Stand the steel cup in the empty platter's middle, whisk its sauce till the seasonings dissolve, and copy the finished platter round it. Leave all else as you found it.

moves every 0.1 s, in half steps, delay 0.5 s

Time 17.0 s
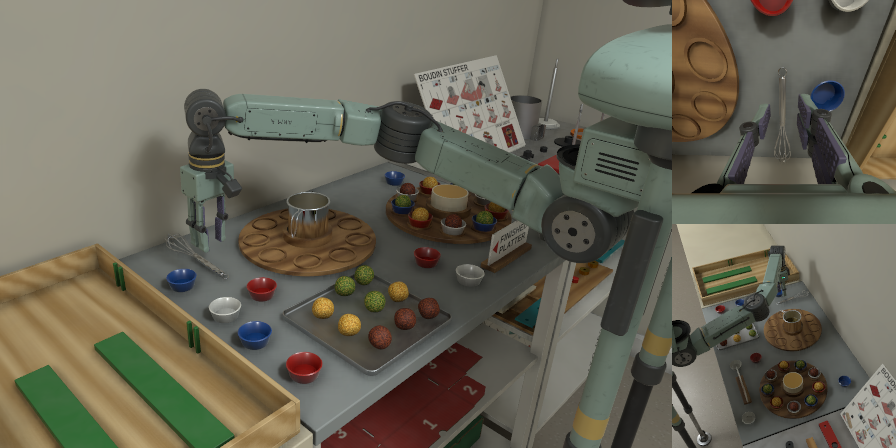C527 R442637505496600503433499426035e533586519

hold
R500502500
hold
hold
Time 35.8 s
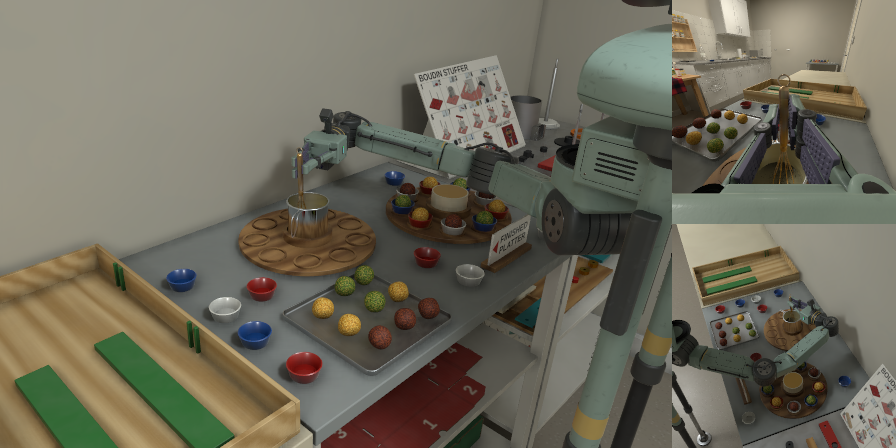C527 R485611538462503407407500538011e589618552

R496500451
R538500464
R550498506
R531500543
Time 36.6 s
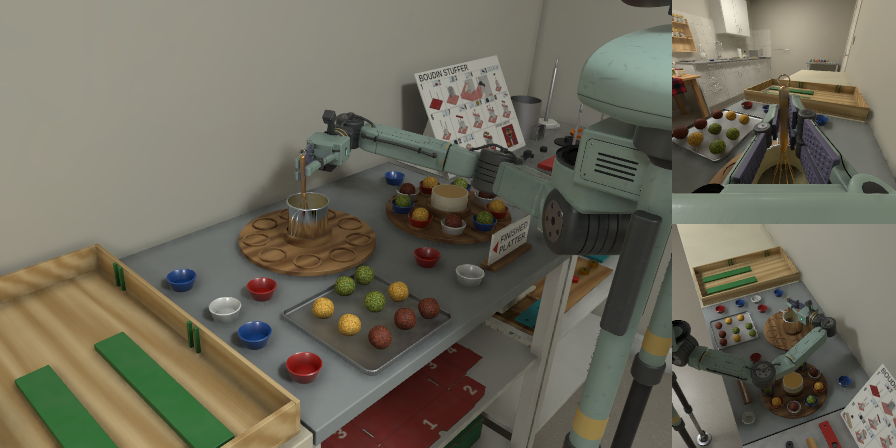C527 R488611536462503408408500538011e592618553

R528500462
R552500497
R534500535
R503500554
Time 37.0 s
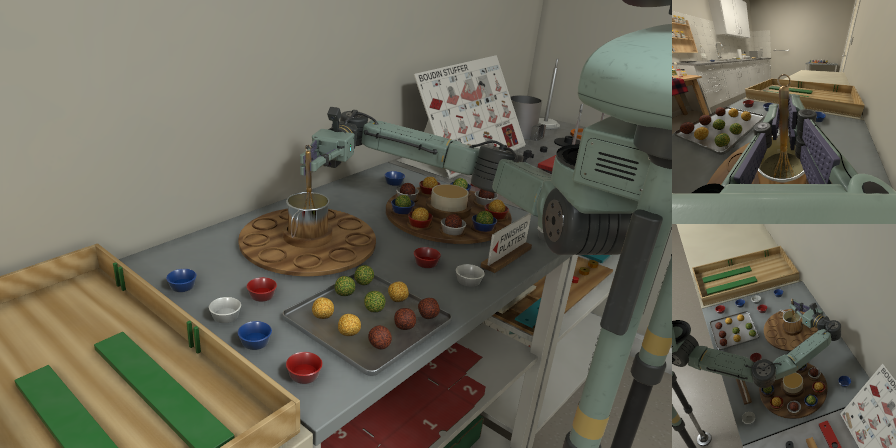C527 R487611543462503408407500538011e587616552

R490500539
hold
R498498501
hold
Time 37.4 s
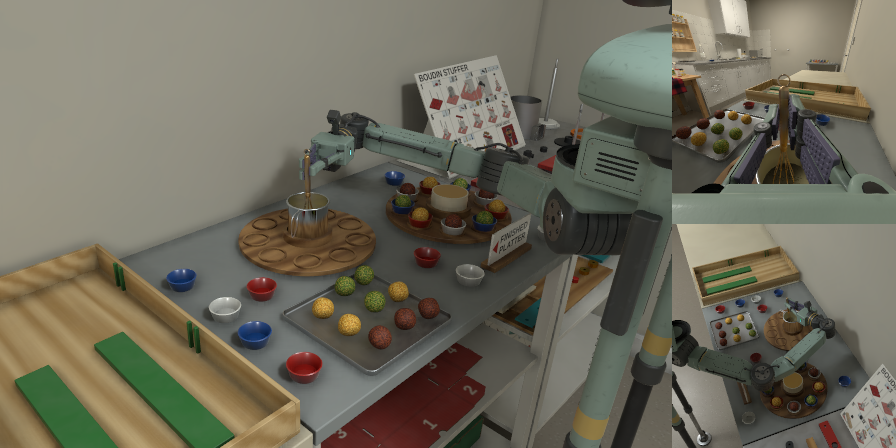C527 R490611537461503408408500539011e594618553

hold
hold
hold
R474500487
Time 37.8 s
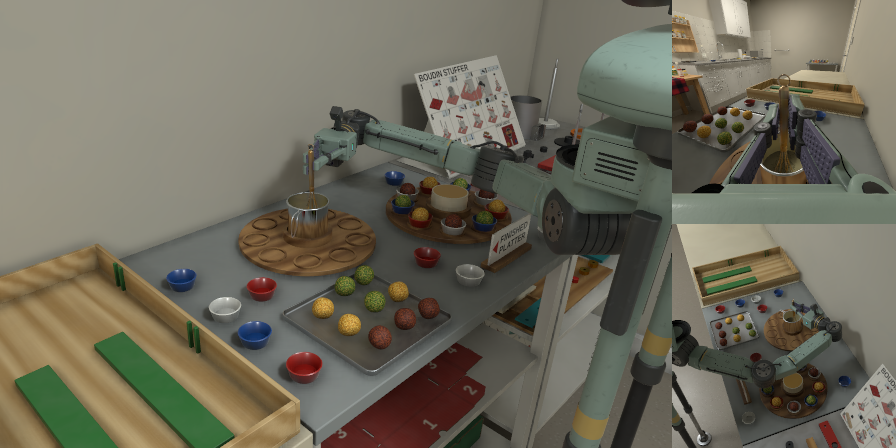C527 R490611544462503408408500538011e590616553

R453500472
R477500453
R520500452500502500500e554514505
R549498487e564506508
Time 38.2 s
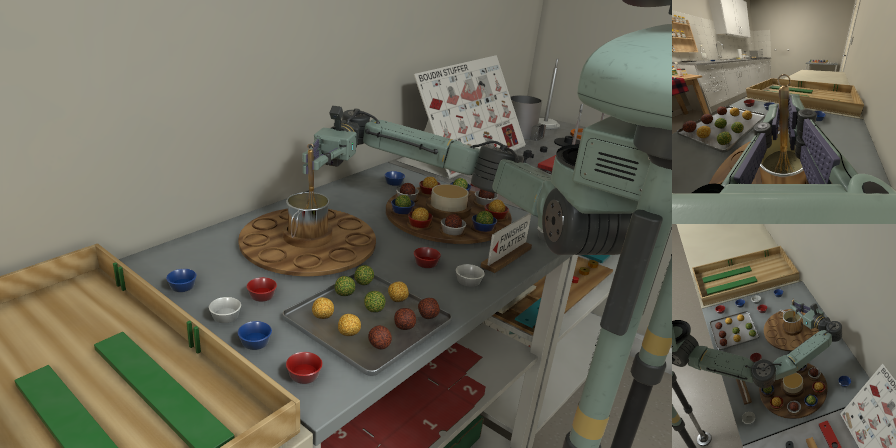C527 R490611544462503408408500538011e589616553

R548500531
R508500549
R466500537
R452500494
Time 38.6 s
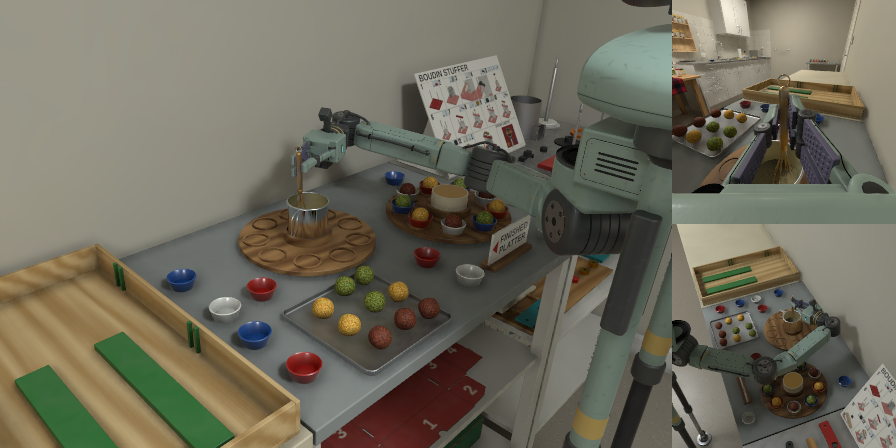C527 R484611539463503407407500538011e586617552

R468500457
R511500455
R549500477e566508506
R546500522
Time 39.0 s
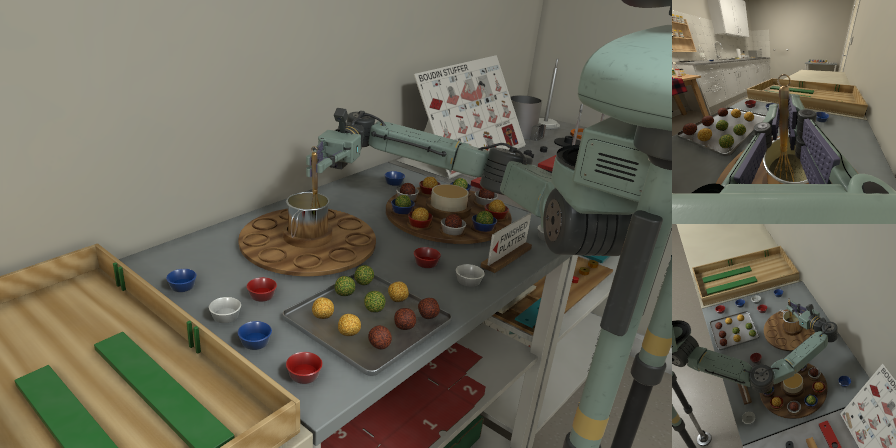C527 R491611542461503408408500539011e593617553

R518498552
R473500541
R448500503
R466500465
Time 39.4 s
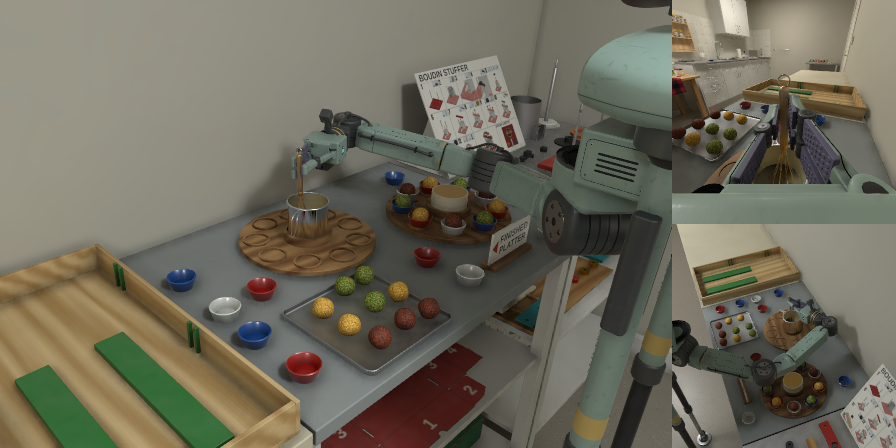C527 R485611537462503408408500538011e589618552

R503500447
R539500475
R552500515e546500505
R522500545
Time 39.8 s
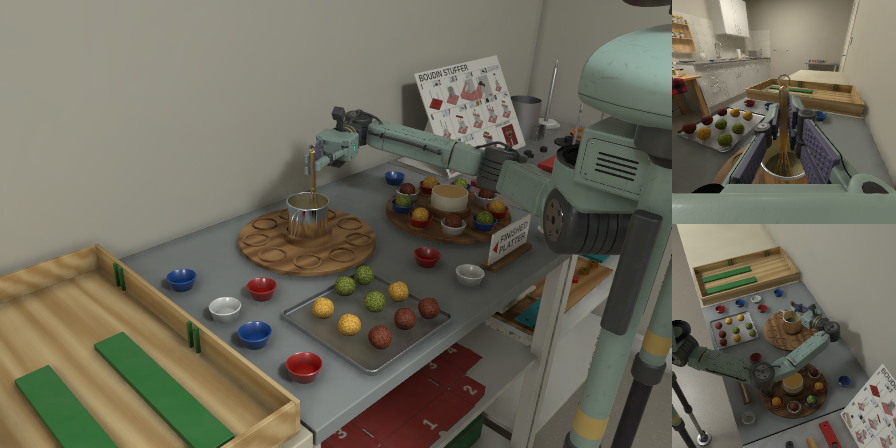C527 R489611543461503408408500539011e590617553

R480498547
R454500511
R454500470
R492500451
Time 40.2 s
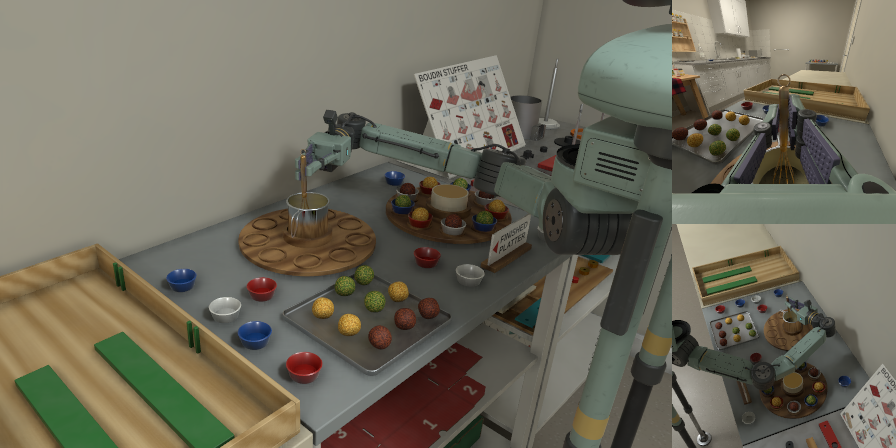C527 R488611536461503408408500539011e592618553

R536500462
R550500506e554504505
R532500543
R488500547
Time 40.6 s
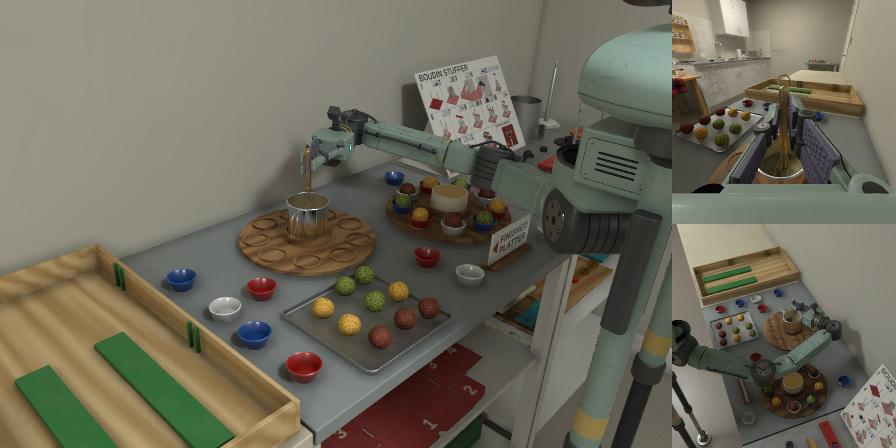C527 R487611543462503408408500538011e588616552

R453500523
R456500479
R484500449
R528498462
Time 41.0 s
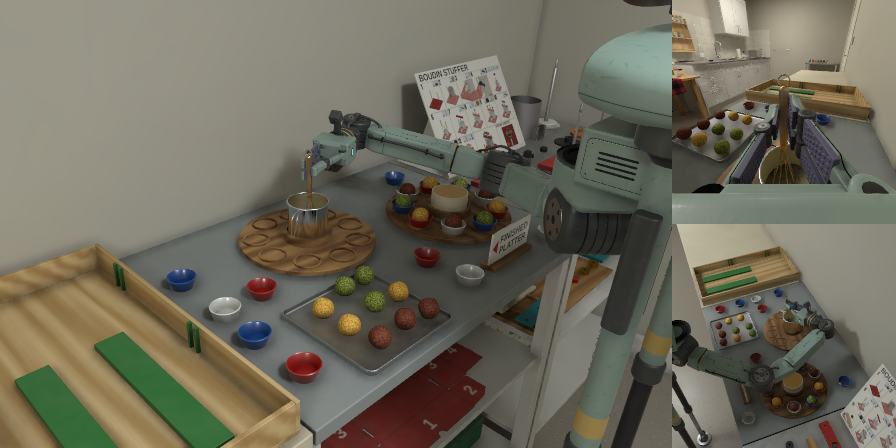C527 R490611537461503408408500539011e595618553

R552498497
R536500536e522492503
R499502553
R461500525
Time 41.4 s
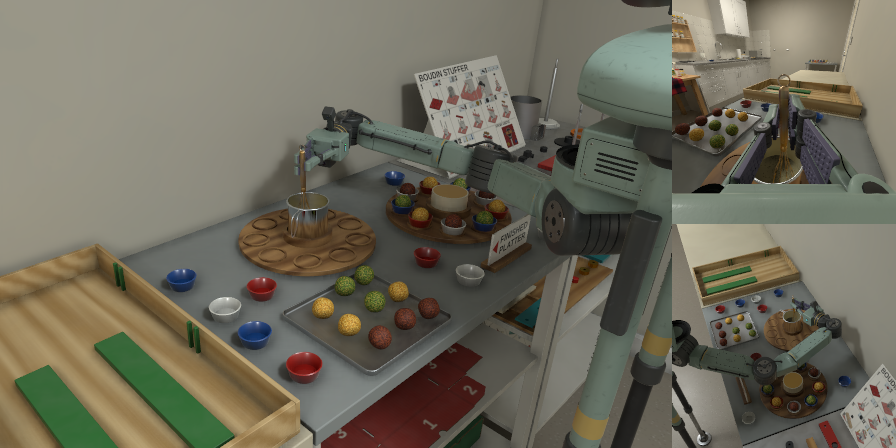C527 R485611541462503408408500538011e586616552

R446500484
R478500455
R522500452
R548500489
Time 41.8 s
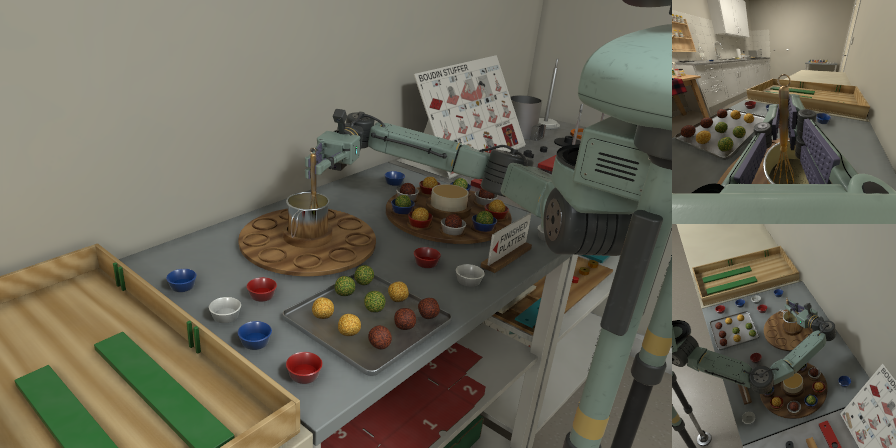C527 R492611539461503408408500539011e595618553

R544500530e532496504
R504500549
R464498538
R452500494
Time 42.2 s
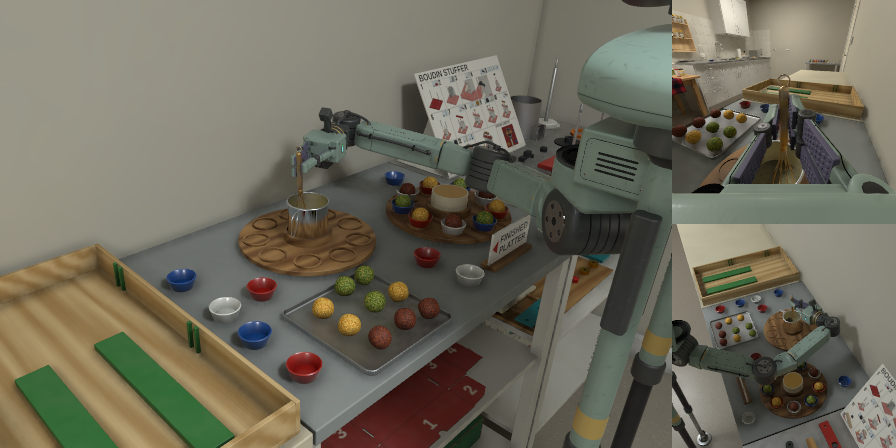C527 R484611539462503408408500538011e587617552

R468500455
R512500453
R547500477
R544500521
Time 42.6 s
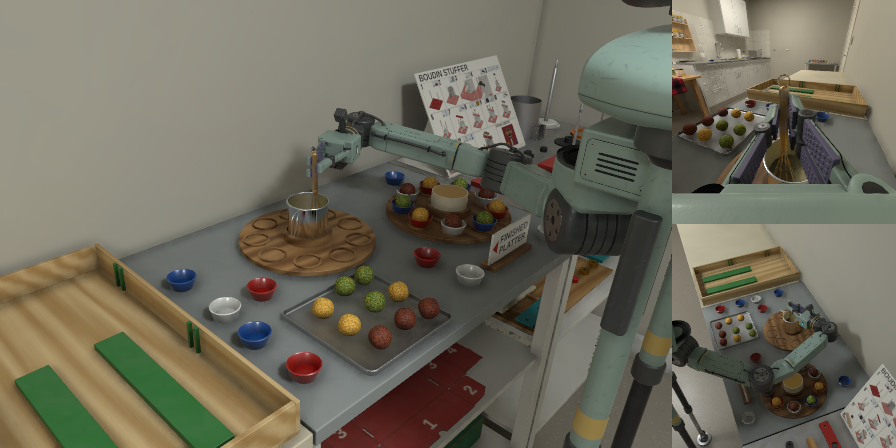C527 R491611542461503408408500539011e593617553

R516500549e487482503
R472500538e449478498
R446500503
R464500464
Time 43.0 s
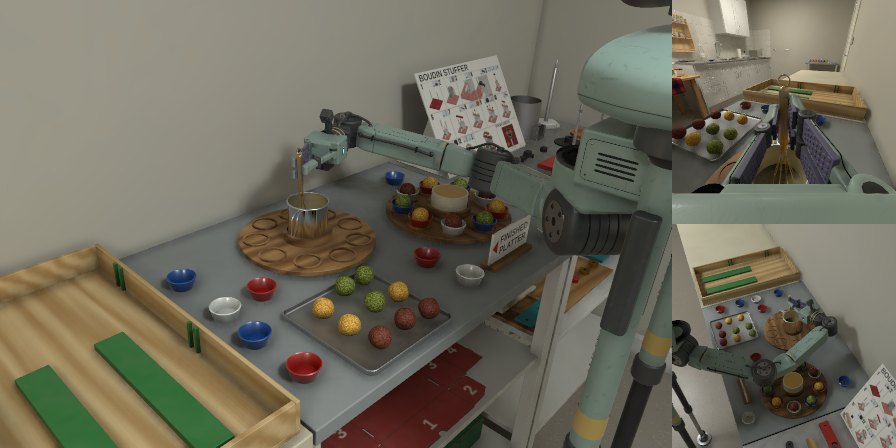C527 R486611537462503408408500538011e590618553

R502498449
R539498475
R552500513
R524502543
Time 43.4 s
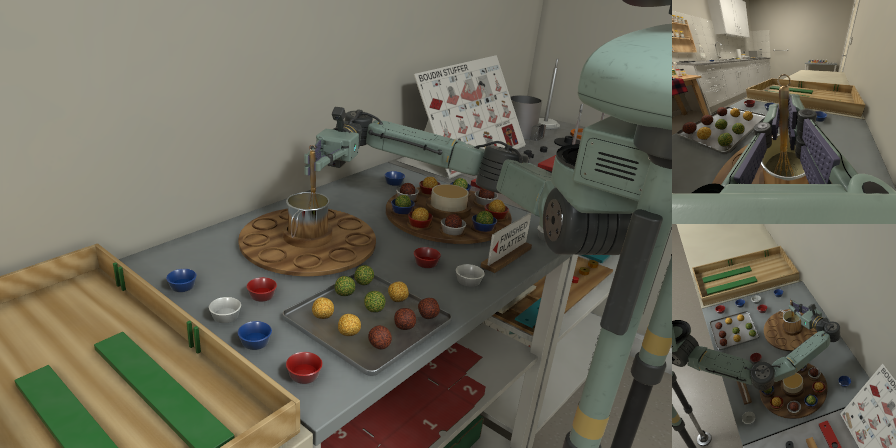C527 R490611543461503408408500539011e590616553

R480500548
R452500511e441482496
R454500468
R496498451
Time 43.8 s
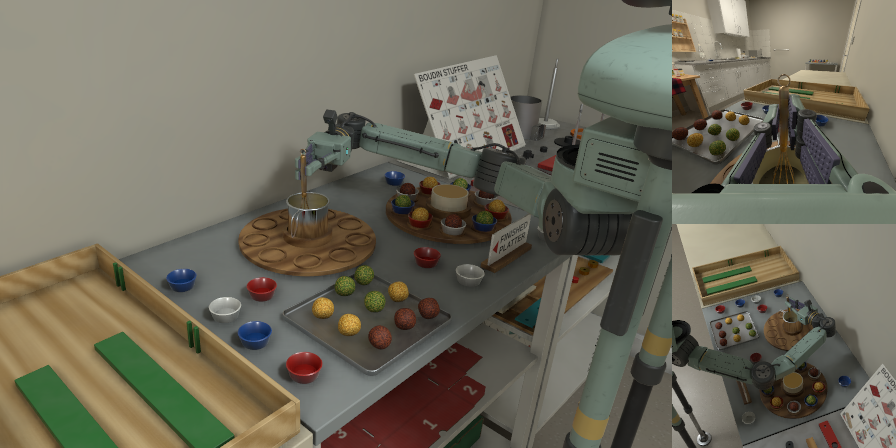C527 R488611536461503408408500539011e592618553

R536500464
R548500506
R532500543
R488500547
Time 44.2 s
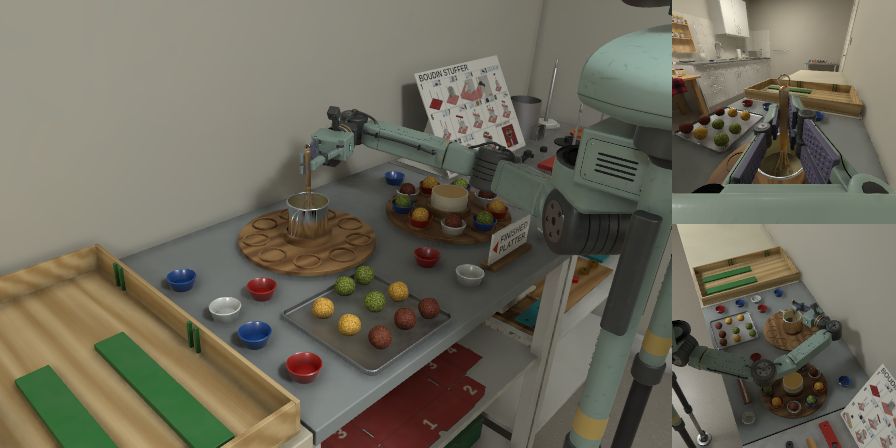C527 R487611543462503408408500538011e587616552

R451500523
R454500478e462492497
R484500449e516502502
R528498462
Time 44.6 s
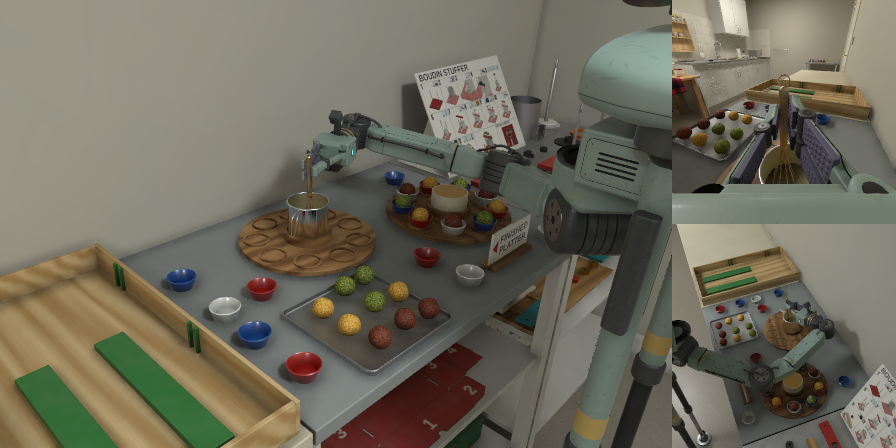C527 R491611537461503408408500539011e595619553

R553498493
R535500534
R503500554
R488500540
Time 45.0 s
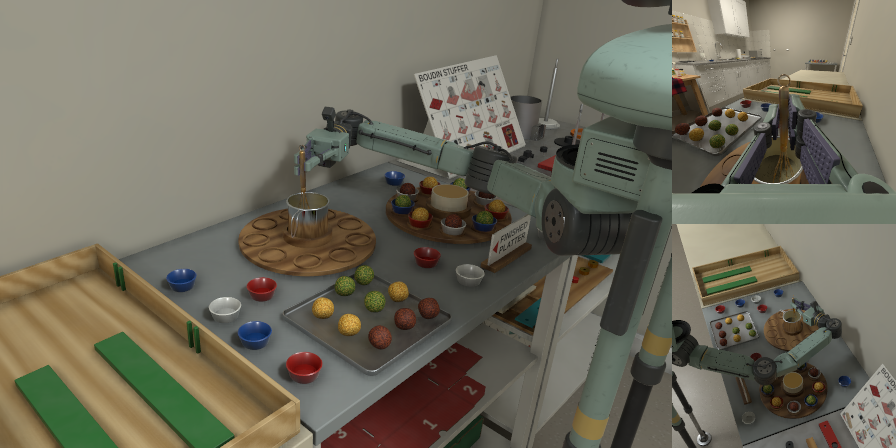C527 R485611541462503408408500538011e586617552

hold
hold
hold
hold
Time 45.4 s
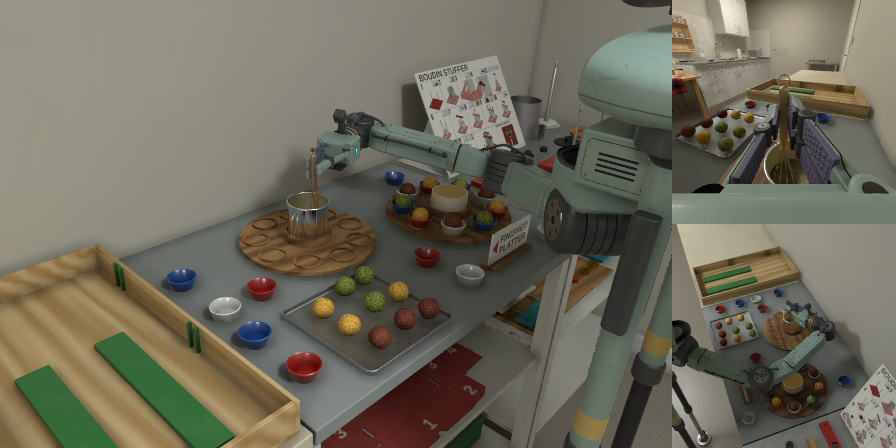C527 R492611539461503408408500539011e595618553

hold
R500500502
R498502501
hold
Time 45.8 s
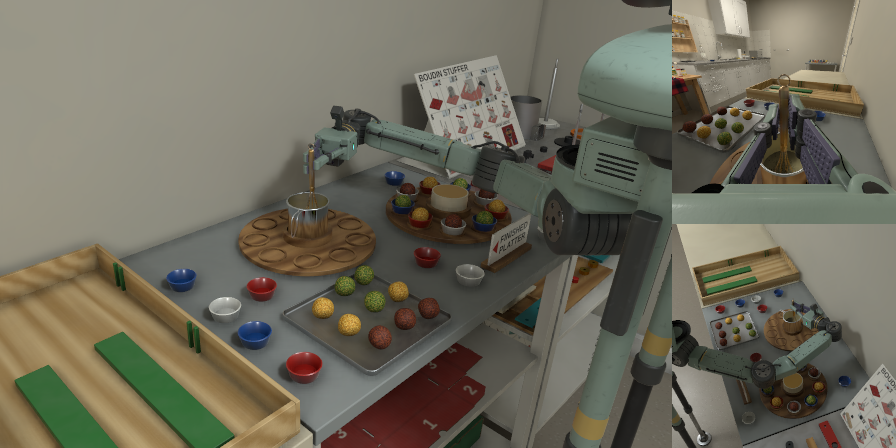C527 R490611544461503408408500539011e590617553

hold
hold
R473498485
R454498470502500500500
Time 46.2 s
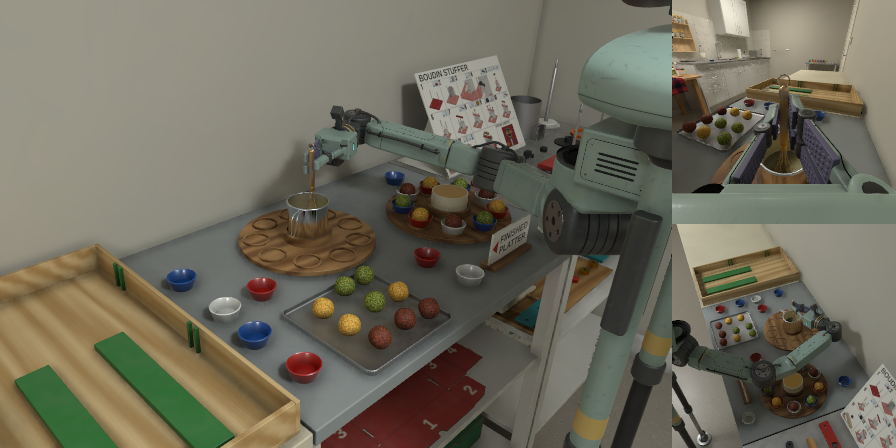C527 R490611544461503408408500539011e590617553

R477498451e504500501
R522498452e550510506
R550498490e558510506
R546500532e530500503
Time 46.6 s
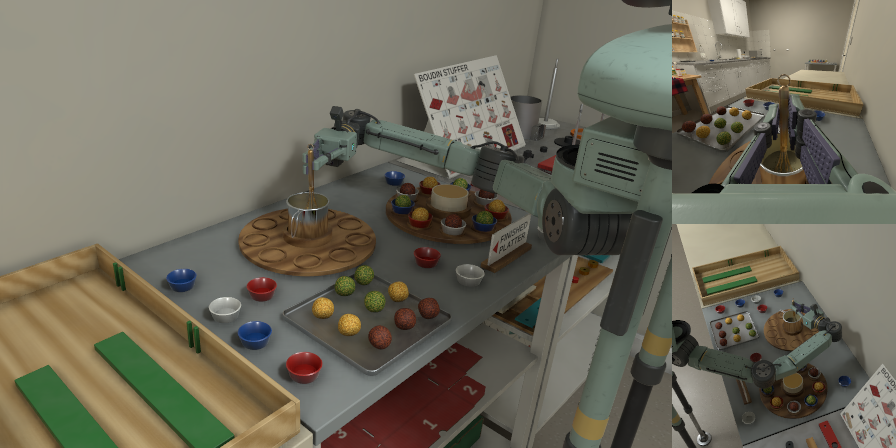C527 R490611544461503408408500539011e590617553

R504502549e480488499
R464500536
R452500492
R468500457
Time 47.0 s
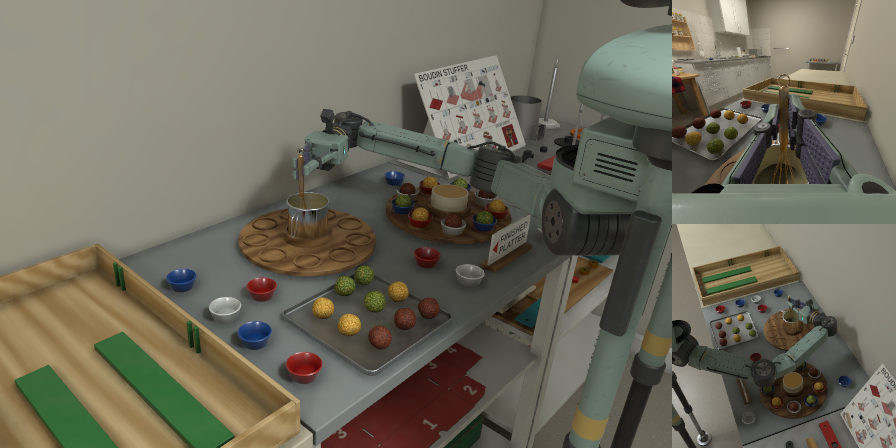C527 R486611536462504408408500538011e591617553

R512500453
R549498477
R546498522
R518500552
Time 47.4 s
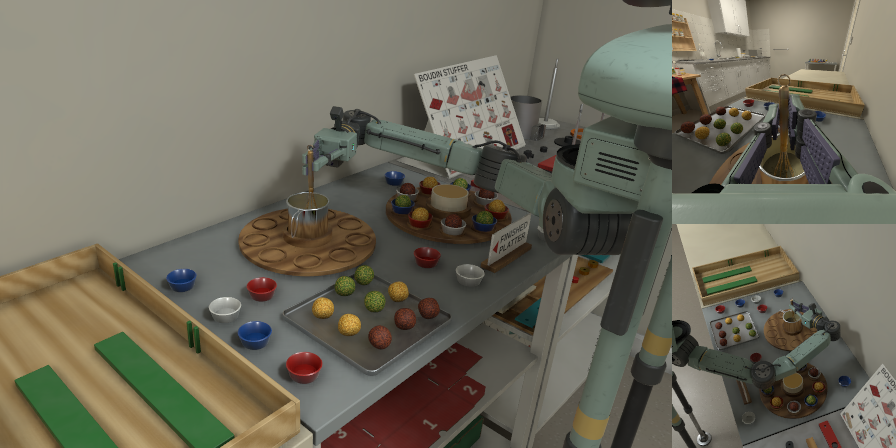C527 R488611543461503408408500539011e589616553

R472502538
R445500505e440484493
R466498465e484496498
R505498448e538510503
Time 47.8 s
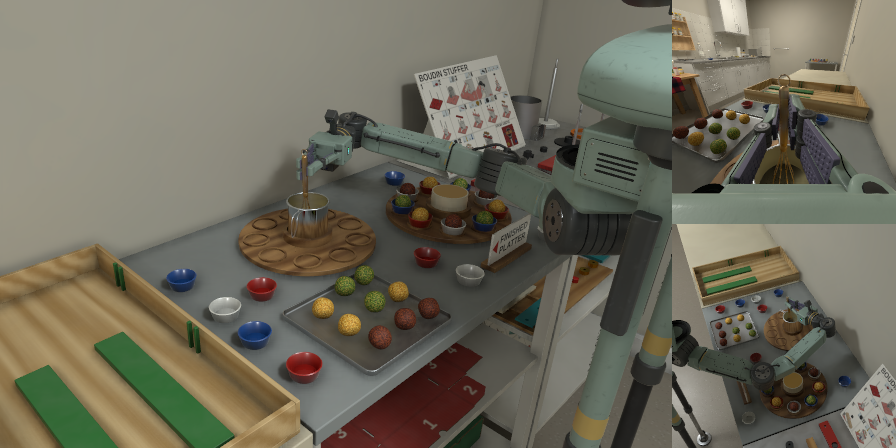C527 R489611536461504408408500539011e594618553

R539500475e556514506
R552500515e544506505
R522500545e498494501
R480500547e449486498
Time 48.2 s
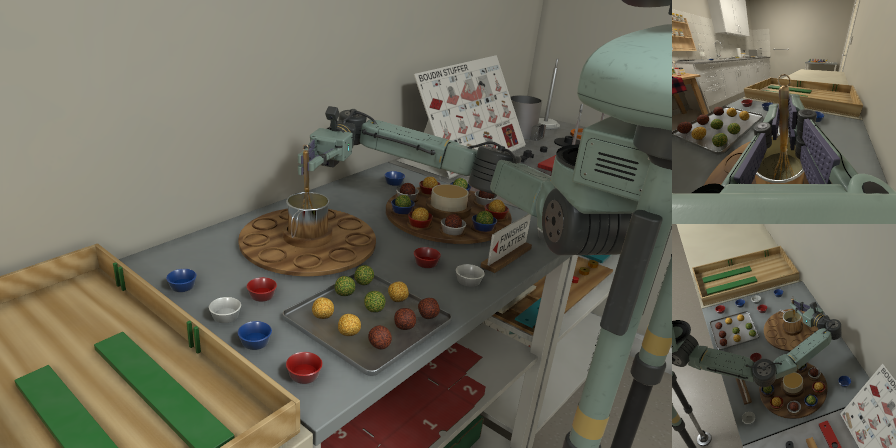C527 R486611542462503408408500538011e586616552

R452500509e444488494
R454500468e468500496
R494500451e522510501
R536500464e558514506
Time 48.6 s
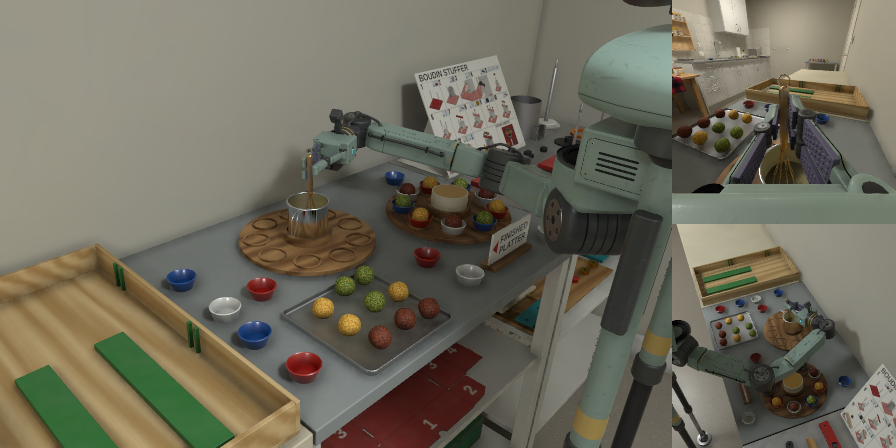C527 R491611538461504408408500539011e595618553

R550500506e550504506
R532500543
R490500547
R453500521
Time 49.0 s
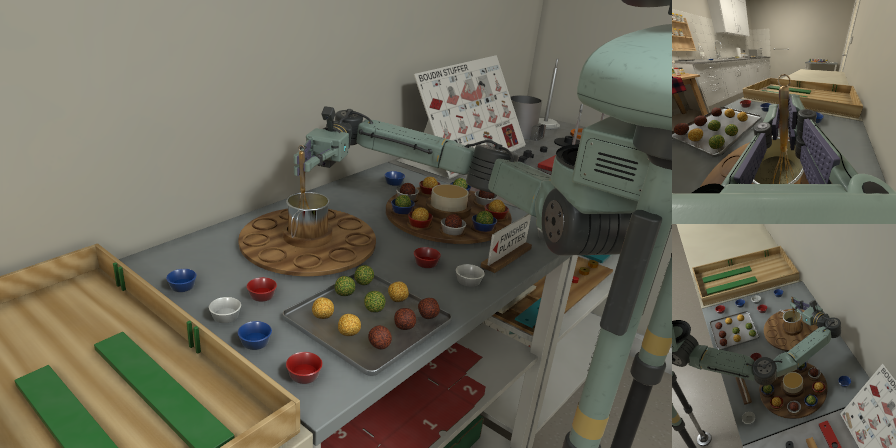C527 R485611542462504408408500538011e586616552

R454498478
R482500450
R528500464
R553500495
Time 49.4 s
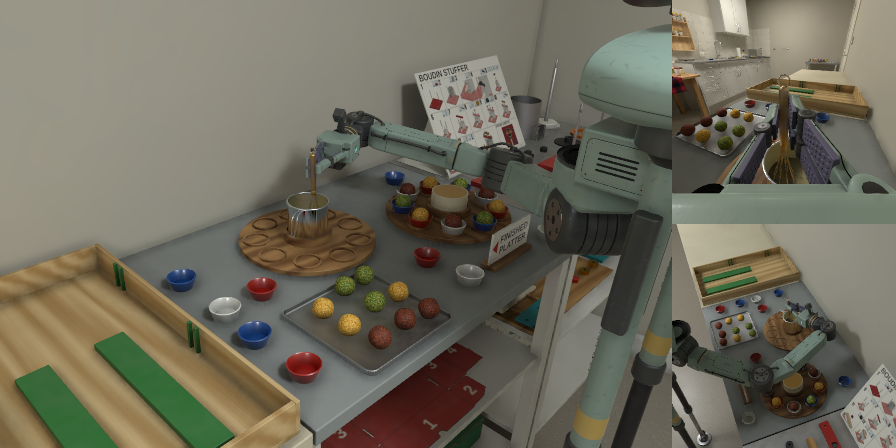C527 R492611540461504408408500539011e595617553

R535500534
R498500551
R460500527e439480497
R448500487e450488496
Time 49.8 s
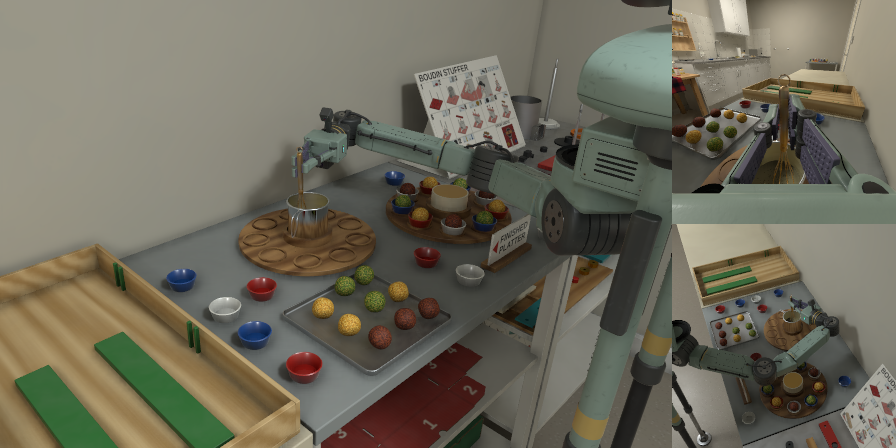C527 R485611538462504408408500538011e588617552

R478498455e502504500
R520500452e548514506
R548500489e556512506
R546500532e530500503
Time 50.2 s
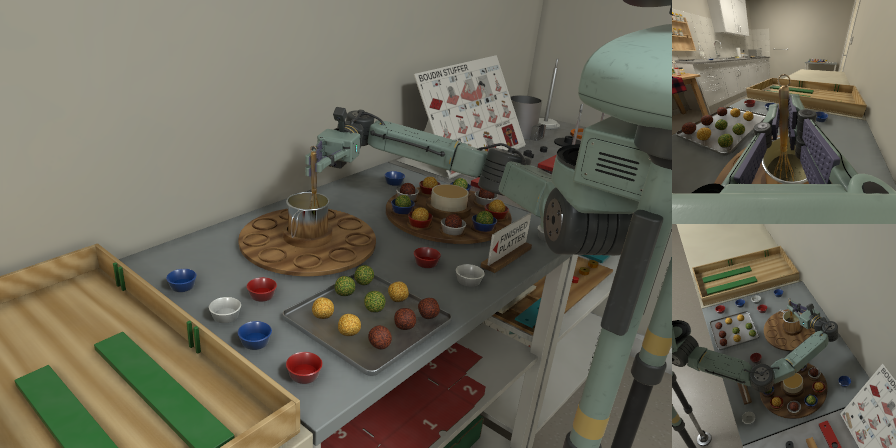C527 R491611542461503408408500539011e592617553

R506500549e480492499
R464500536e439484495
R450500494e448490495
R468500457e488504499
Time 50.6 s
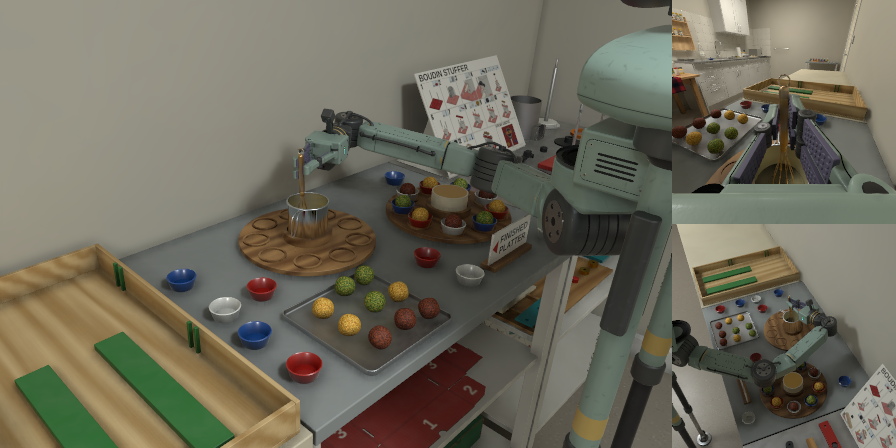C527 R487611536462504408408500538011e591617553

R512500453e538516503
R549498479e560514507
R544498521e538502503
R516500549e487492501
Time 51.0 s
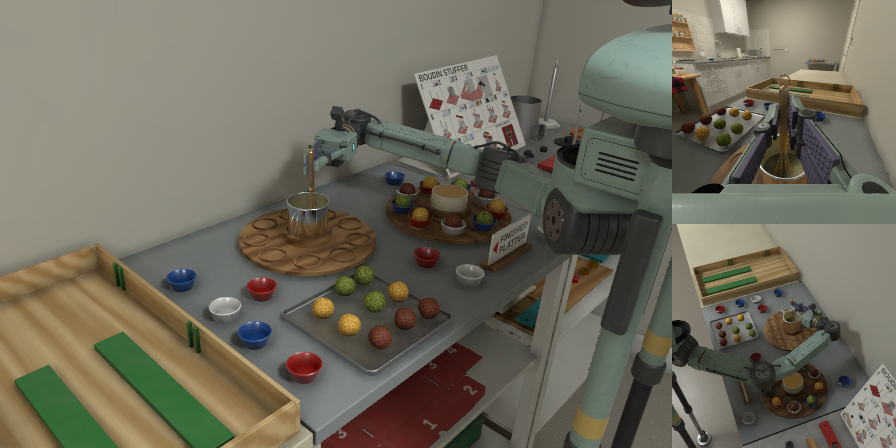C527 R489611543461503408408500539011e589616553

R472502538e445488497
R448500503e442488494
R464498464e482498498
R503500447e534508504
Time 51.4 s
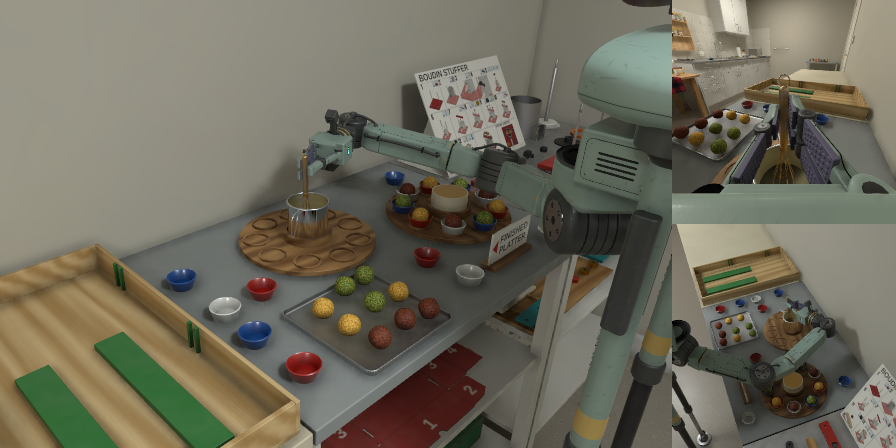C527 R487611536461504408408500539011e594618553

R540500473
R552500513
R522500545
R480500548
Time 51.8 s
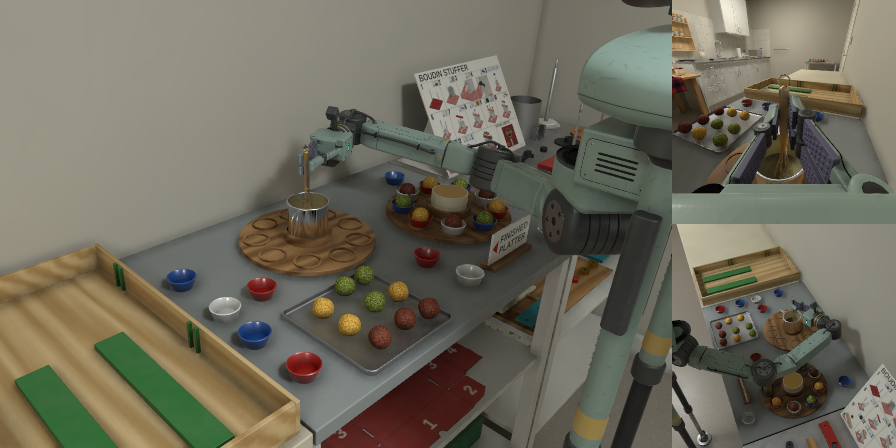C527 R486611542462503408408500538011e587616552

R452500511
R454500468
R496498451
R536498464e558512506
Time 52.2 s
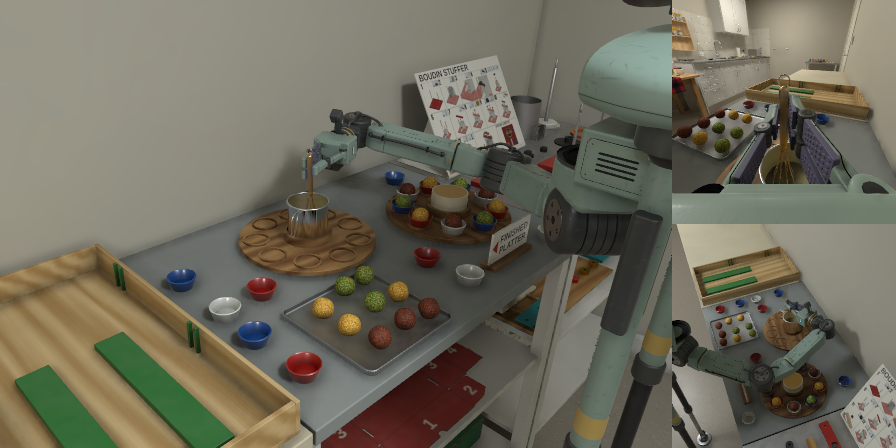C527 R491611538461504408408500539011e595618553

R548500506e548504506
R532500543e510494502
R488502547e461486498
R453500521
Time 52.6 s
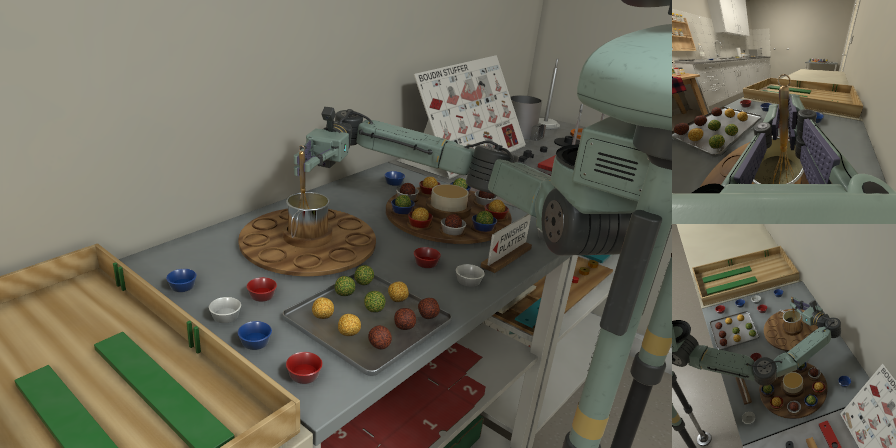C527 R485611540462504408408500538011e586616552

R456500477
R484500449
R526500461
R552498497
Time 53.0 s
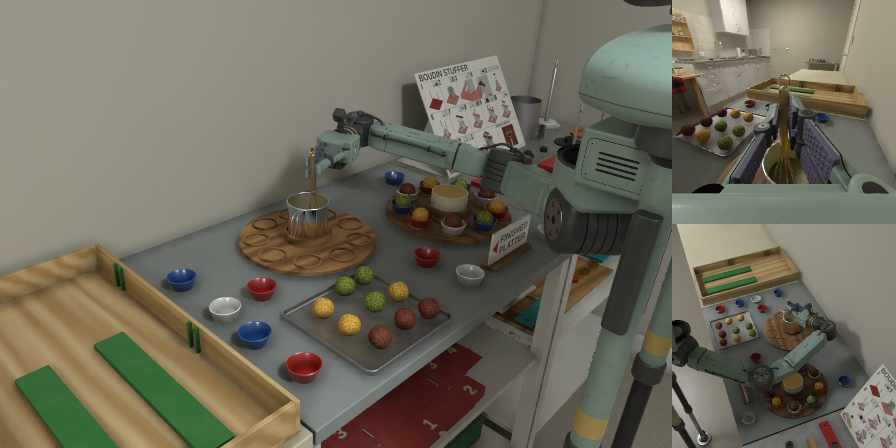C527 R492611540461504408408500539011e594617553

R536500536
R503500554
R488500540
R492500515
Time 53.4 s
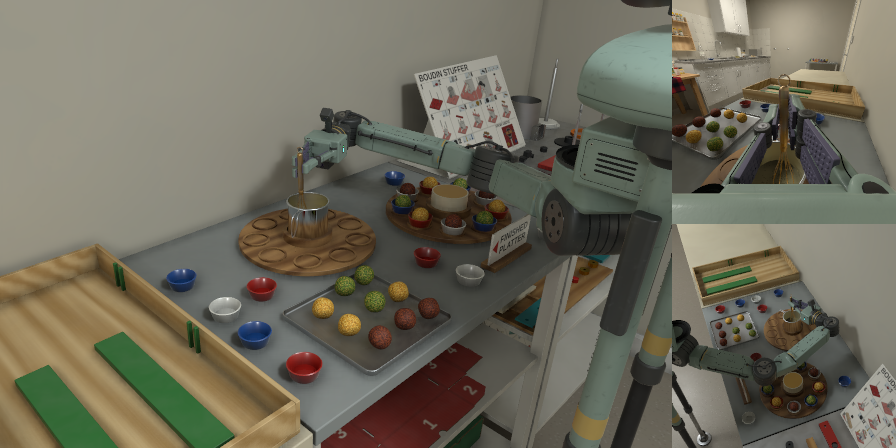C527 R485611538462504408408500538011e588617552

hold
hold
R495480488e503484503
R489456477
